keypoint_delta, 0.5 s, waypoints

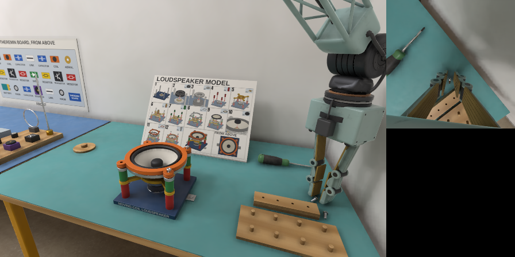R 346 347 460, 0 100 0, 40 0 -92, 22. Camera 375, 1 36 93, 100 -2 0

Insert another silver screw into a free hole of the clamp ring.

R500504500509499481492499520
